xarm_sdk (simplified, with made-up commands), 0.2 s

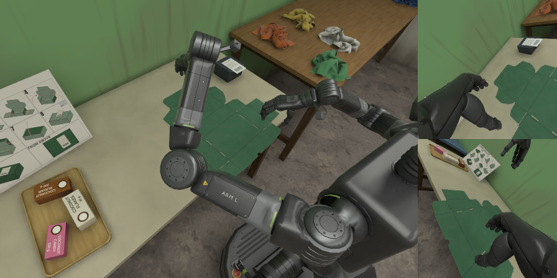R 421 -106 938, 12 12 -99, 71 69 17, 72, tips 15 3 124, 21 89 126, 4 91 125, -12 91 122, -28 94 107. L 604 166 1106, 0 -6 -100, -98 18 -1, 87, tips 15 4 124, 21 -97 126, 4 -99 125, -12 -99 122, -28 -99 105. Base. Camera 62 534 1644, 46 -40 -79, -55 -83 10
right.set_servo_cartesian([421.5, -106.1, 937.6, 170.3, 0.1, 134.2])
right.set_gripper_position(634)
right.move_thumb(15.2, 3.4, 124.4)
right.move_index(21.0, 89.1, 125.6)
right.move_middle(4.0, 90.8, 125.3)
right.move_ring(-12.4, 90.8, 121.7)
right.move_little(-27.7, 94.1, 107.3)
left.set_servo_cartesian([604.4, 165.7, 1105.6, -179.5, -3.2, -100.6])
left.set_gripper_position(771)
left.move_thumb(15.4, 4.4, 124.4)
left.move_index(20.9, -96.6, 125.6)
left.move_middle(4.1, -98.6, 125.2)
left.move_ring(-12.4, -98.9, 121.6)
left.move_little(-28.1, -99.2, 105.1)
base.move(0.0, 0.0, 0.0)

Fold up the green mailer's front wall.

right.set_servo_cartesian([416.0, -97.2, 915.0, 170.3, 0.0, 125.3])
right.set_gripper_position(447)
right.move_thumb(15.2, 15.8, 124.4)
right.move_index(21.0, 78.2, 125.6)
right.move_middle(4.0, 78.8, 125.3)
right.move_ring(-12.4, 78.8, 121.7)
right.move_little(-27.7, 84.1, 108.8)
left.set_servo_cartesian([608.4, 150.1, 1052.3, -178.9, -4.8, -106.6])
left.set_gripper_position(700)
left.move_thumb(15.4, -0.3, 124.4)
left.move_index(20.9, -92.3, 125.6)
left.move_middle(4.1, -93.7, 125.2)
left.move_ring(-12.4, -94.0, 121.6)
left.move_little(-28.1, -97.1, 105.6)
